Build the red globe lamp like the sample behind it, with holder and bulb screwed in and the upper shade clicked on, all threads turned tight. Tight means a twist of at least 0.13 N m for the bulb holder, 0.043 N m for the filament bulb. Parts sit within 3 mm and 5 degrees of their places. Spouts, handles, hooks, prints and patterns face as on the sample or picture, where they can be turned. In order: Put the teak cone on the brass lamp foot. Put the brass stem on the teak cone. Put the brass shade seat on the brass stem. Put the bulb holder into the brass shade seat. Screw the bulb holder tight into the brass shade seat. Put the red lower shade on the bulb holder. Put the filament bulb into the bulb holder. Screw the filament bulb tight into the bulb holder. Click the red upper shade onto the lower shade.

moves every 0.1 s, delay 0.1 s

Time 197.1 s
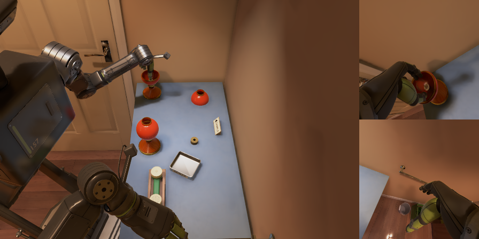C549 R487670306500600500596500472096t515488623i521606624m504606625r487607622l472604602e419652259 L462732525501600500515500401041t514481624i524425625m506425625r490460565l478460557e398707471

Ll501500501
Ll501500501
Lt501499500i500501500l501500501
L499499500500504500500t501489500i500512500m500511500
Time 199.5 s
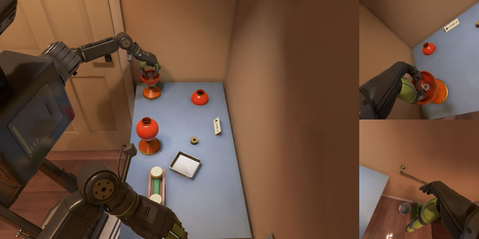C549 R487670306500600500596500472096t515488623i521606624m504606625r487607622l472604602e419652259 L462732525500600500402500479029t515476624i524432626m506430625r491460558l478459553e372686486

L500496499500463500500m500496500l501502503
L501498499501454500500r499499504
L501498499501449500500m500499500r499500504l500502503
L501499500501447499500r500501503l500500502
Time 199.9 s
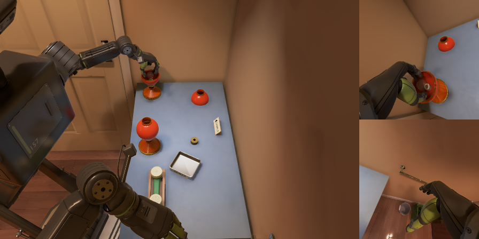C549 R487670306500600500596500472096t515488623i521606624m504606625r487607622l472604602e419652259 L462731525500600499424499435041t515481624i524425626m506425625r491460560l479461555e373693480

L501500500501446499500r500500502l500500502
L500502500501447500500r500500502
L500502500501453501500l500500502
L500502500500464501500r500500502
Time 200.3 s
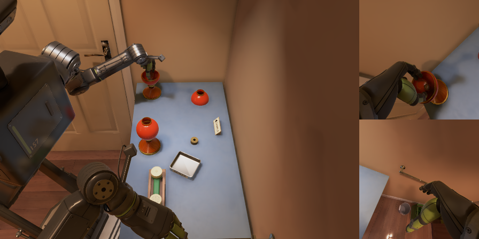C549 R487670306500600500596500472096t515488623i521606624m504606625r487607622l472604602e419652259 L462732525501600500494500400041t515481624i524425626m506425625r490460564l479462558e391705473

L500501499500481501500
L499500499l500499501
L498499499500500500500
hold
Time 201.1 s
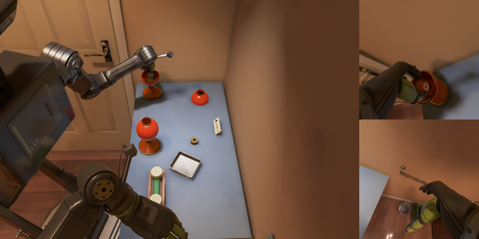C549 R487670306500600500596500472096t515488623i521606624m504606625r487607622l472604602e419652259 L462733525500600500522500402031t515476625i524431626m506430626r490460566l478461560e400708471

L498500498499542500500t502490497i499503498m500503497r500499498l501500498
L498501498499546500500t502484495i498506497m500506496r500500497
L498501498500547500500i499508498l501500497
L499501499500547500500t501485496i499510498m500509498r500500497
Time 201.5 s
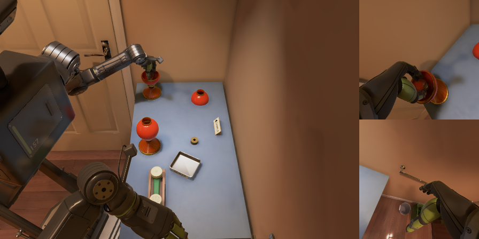C549 R487670306500600500596500472096t515488623i521606624m504606625r487607622l472604602e419652259 L462733525500600499467499406028t515474624i524431625m506430625r490460564l479461558e384703474

L499501499499547500500r500500497l501500498
L499501499499546500500r500500497l500500498
L499502499499543500500r500500497l500500498
L499502499499537500500
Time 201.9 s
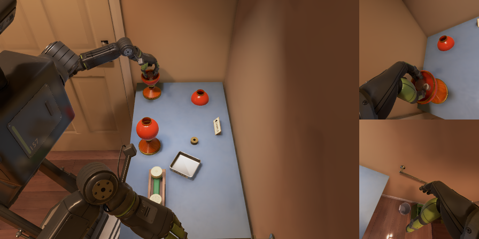C549 R487670306500600500596500472096t515488623i521606624m504606625r487607622l472604602e419652259 L462733525500600500418500442027t515474624i524432625m506431625r490460561l479461556e372690482

L499501499499523500500i498508498r500499497l500499498
hold
hold
Lt500484496i499508498m500507498r499499498l500499498
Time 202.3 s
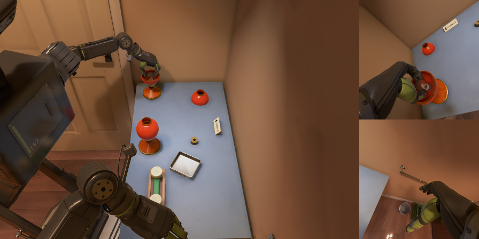C549 R487670306500600500596500472096t515488623i521606624m504606625r487607622l472604602e419652259 L462733525500600500402500483028t516475624i524433625m506432625r491459558l479460553e372683487

Lt500488497i499506498m500505498r500499499e502506496
L499499499t500496499i500502499m500502499l501500500
L499497499500497500500t500501500i500499500m500499500r500501501l500501501
L499495499500490500500t500504500i500497500m500497500r500501501
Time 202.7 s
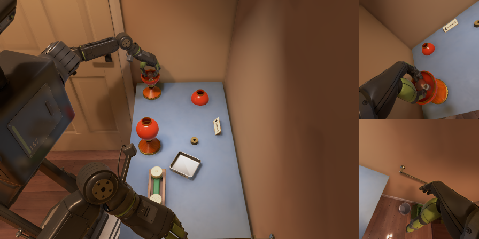C549 R487670306500600500596500472096t515488623i521606624m504606625r487607622l472604602e419652259 L462733525500600500402500483028t516475624i524432625m506431625r490459557l479459552e372684487

L499494498500481500500t500505500i500495500m500495500
L500496498500468500500t500506500i500493500m500494500r500500503l500501503
L500498499501457500500i500495500m500496500r500501504l501501504
L501498500501450500500i500498500r500500507l501500503
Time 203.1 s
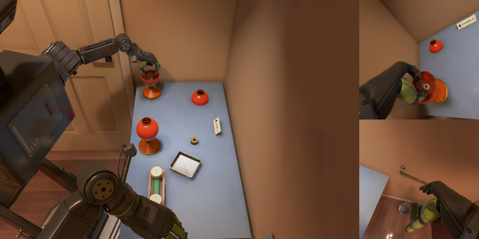C549 R487670306500600500596500472096t515488623i521606624m504606625r487607622l472604602e418652259 L462731525500600499411500455038t515480624i524427625m506426625r490460558l478460553e371688483

L501498500501447500500l500500502
L501500500501446500500l500500502
L500502500501446500500r500500502
L500502500501451500500l500500502
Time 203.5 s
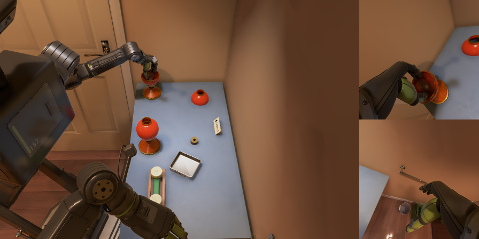C549 R487670306500600500596500472096t515488623i521606624m504606625r487607622l472604602e419652259 L462732525500600499467499406042t515482624i524425625m506424625r491460565l478461557e383701476

L500502500501458500500l500500502
L500501500500474500500
L499500499500489501500
L498499499500498501500
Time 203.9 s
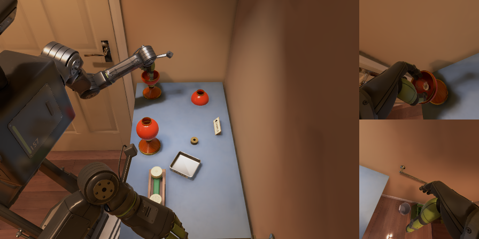C549 R488670306500600500596500472096t515488623i521606624m504606625r487607622l472604602e419652259 L463733525501600500525500403042t515482624i524425625m506424625r491460566l478461559e400707471

hold
L499499500500501500500t500497500i500503500m501503500
L500499500500506500500t500488500i500512500m501512500
L500498499500513500500m500512500
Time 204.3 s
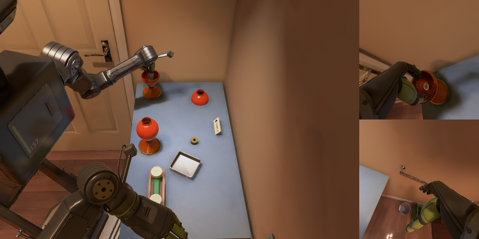C549 R487670306500600500596500472096t515488623i521606624m504606625r487607622l472604602e419652259 L462733525500600500527500404041t516482624i524425625m506425625r491460566l478461559e401707471

L498498499500526500500t500498500i500502500m500501500
L498500498499539500500t500496498i499500499m500501498r499500499l501500499
L498501498499545500500t499490497i499502498m500503497r500500497l501500497
L499501498499547500500t499486496i499506498m500506497
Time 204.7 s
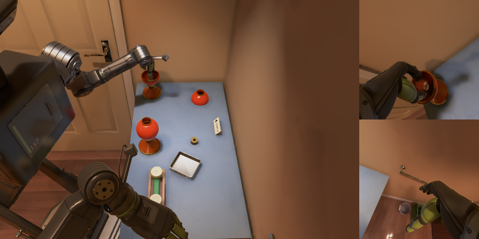C549 R487670306500600500596500472096t515488623i521606624m504606625r487607622l472604602e419652259 L462733525500600500490500400031t516476624i524431626m506430626r490460566l479461559e390705473

L499501499499546500500t499488497i499507498r500500497
L499502499500547500500t497488497i499508498m500508498r500500497l501500498
L498502499500547500500t495489498m500509498l501500498
L498500501500538499500t494490498i500506499r500500497l500500498
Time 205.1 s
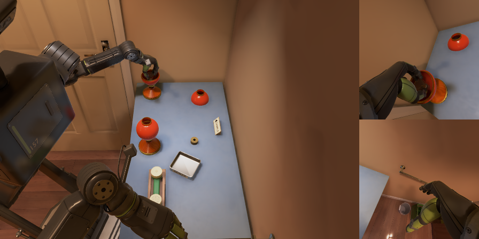C549 R487670306500600500596500472096t515488623i521606624m504606625r487607622l472604602e419652259 L462734524499600500429499430026t520472623i523432624m506430625r490460562l479461556e375695479

L498499502500524499500m500509498r500500497l500500498
L499500500499516499500t494489497m500510497l500500498
L500501499499513500500
L500501500500513500500t496488497r499499498l500499498
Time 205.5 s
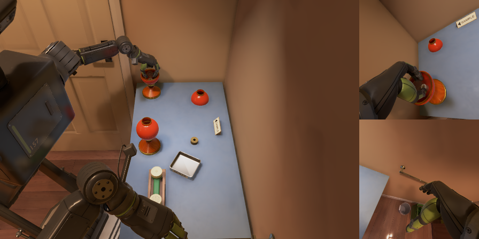C549 R487670306500600500596500472096t515488623i521606624m504606625r487607622l472604602e419652259 L462734525500600500406500465022t517471623i524436624m506431625r491460559l479461554e371686485

L499501500500513500500t496490497i499503500
L499501501500509500500
L500501501500504500500r500498499l500499499
hold
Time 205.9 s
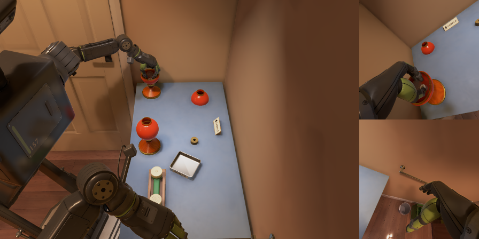C549 R487670306500600500596500472096t515488623i521606624m504606625r487607622l472604602e419652259 L462735524500600500402500482019t517470623i523439624m506432625r490460557l479460552e371683487

Lt495489497i500501499m500509497l500499499
Li500501500m500508498
Lt498495499m500504499
L500499500t501500500i500499500m500499500
L499497501500498500500t500502500i500497500m500497500
L499495503500494500500t500504500i500495500m500495500
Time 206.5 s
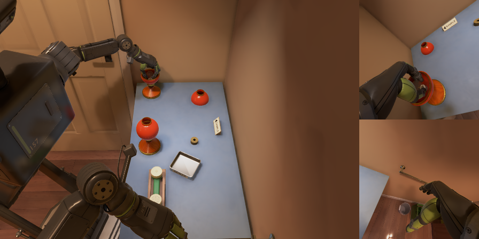C549 R487670306500600500596500472096t515488623i521606624m504606625r487607622l472604602e419652259 L462735524500600500402500483020t517471624i523440624m506432625r490458556l478458551e372683487

L498493504500487500500t498509500i500488501m500492500r500501502l500501501
L498493504501480500500t498510500i500486501m500492500r500501504l501502505
L498494503501474500500t497509500i501487501m500495500l500501504
L499497500500472500500t499503501i501494501m500499500r500501506l500501503
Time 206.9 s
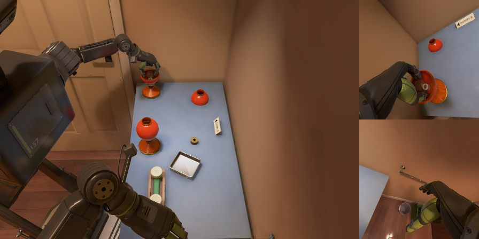C549 R487670306500600500596500472096t515488623i521606624m504606625r487607622l472604602e419652259 L461733526500600500408500461040t516481624i523426625m506424625r490459559l478460553e371685486

L500498499500479500500i501500500m500502500l501502503
L500498499500490500500r500500504l501502503
Lt500499500i500502500m500501500r500500502
Lr500500502
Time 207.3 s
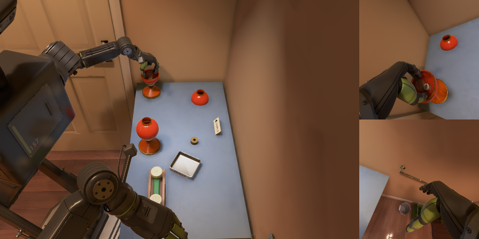C549 R487670306500600500596500472096t515488623i521606624m504606625r487607622l472604602e419652259 L461732527500600499421500439043t515482625i524424625m506425625r490460564l479462557e372690482

Lt500498499m500501500l500499502
Lt500488500i500512500m500511500
hold
Lt500493500i500508500m500507500
Lt500498499i499499499m500500499
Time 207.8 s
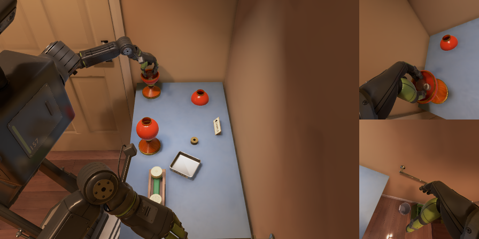C549 R487670306500600500596500472096t515488623i521606624m504606625r487607622l472604602e419652259 L461732527500600499421500439029t515475625i524432626m506431626r490460566l479461559e372690482

Lt501490496i499502498m500503497r500500497l500500498
L499500499t502484495i499506498m500507497l501500497
Lr500500497
Lt501484496i499509498m500510497r500500497l501499497
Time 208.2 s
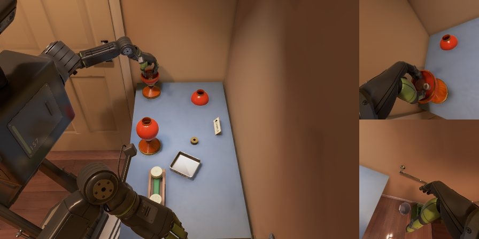C549 R487670306500600500596500472096t515488623i521606624m504606625r487607622l472604602e419652259 L461733527500600499421499439028t515473624i524431625m506430625r490460563l479461557e372690482

Lr500500497
Ll500500498
Lr500500497l500500498
hold
Lr500499497l500499498
